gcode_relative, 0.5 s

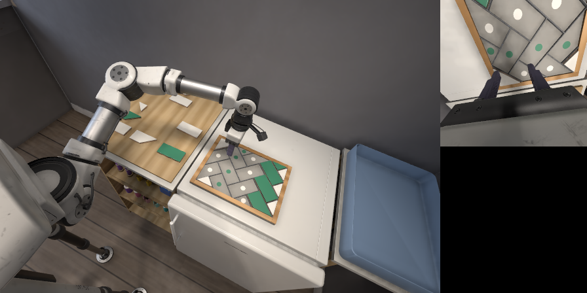R 737 -181 929, 0 0 -100, -96 -27 0, 58. Base. Camera 302 -382 1537, 52 31 -80, 65 -75 13

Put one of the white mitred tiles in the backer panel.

G91 G1 X-69.7 Y128.6 Z0.4 A0.2 B0.0 C0.0 S58.4
